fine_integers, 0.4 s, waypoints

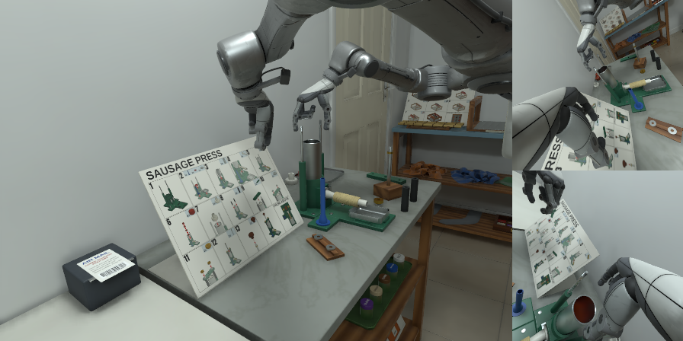R 612 198 1016, 2 3 -100, 58 81 3, 53, tips 11 4 134, 16 99 136, 7 47 80, -11 43 71. L 471 467 1022, 0 0 -100, -71 70 0, 20, tips 16 -25 122, 17 -76 123, 7 -47 80, -11 -43 71. Base. Camera -173 886 1202, 82 -49 -30, -53 -84 -7
61151,19794,101618,9607,29809,473,5317,1086,353,13421,1635,9863,13551,672,4717,8013,-1069,4326,7131,47077,46689,102250,-12080,28985,-9,1962,1560,-2545,12172,1728,-7591,12343,670,-4663,8003,-1065,-4325,7140,0,0,0

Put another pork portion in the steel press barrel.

61834,14387,106091,9613,29817,449,4414,1216,841,13428,1635,9138,13561,673,4718,8024,-1070,4358,7061,47073,46696,102253,-12078,28978,14,1934,1557,-2540,12169,1726,-7596,12339,668,-4665,8014,-1064,-4324,7149,-7,21,-5
